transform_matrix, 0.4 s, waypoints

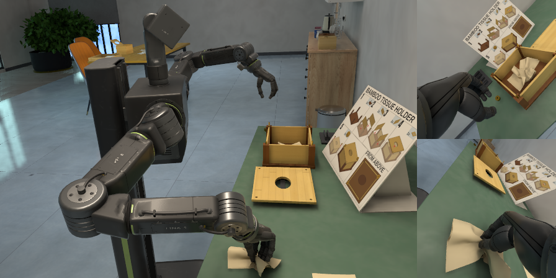R 286 -426 13, 0 0 -100, 70 71 0, 0, tips 12 33 106, 17 43 106, 3 41 106, -10 38 102, -23 40 92. L 448 309 205, 0 -1 -100, -92 39 0, 20, tips 12 -23 104, 18 -55 106, 3 -56 106, -11 -56 102, -23 -58 92. Base. Camera 191 -1106 592, 0 93 -37, 100 -3 -6
right matrix: -0.710 0.704 0.003 0.286 0.704 0.710 0.001 -0.426 -0.002 0.003 -1.000 0.013; gripper: 0.000; thumb: 0.012 0.033 0.106; index: 0.017 0.043 0.106; middle: 0.003 0.041 0.106; ring: -0.010 0.038 0.102; little: -0.023 0.040 0.092
left matrix: -0.388 -0.922 -0.001 0.448 -0.922 0.388 -0.008 0.309 0.008 -0.003 -1.000 0.205; gripper: 0.020; thumb: 0.012 -0.023 0.104; index: 0.018 -0.055 0.106; middle: 0.003 -0.056 0.106; ring: -0.011 -0.056 0.102; little: -0.023 -0.058 0.092
base: 0.000 0.000 0.000

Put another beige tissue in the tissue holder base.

right matrix: -0.709 0.705 0.002 0.287 0.705 0.709 0.002 -0.426 0.000 0.003 -1.000 0.072; thumb: 0.015 0.060 0.095; index: 0.016 0.029 0.101; middle: 0.004 0.033 0.102; little: -0.023 0.041 0.091
left matrix: -0.388 -0.922 -0.001 0.448 -0.922 0.388 -0.008 0.308 0.008 -0.002 -1.000 0.205; thumb: 0.012 -0.023 0.105
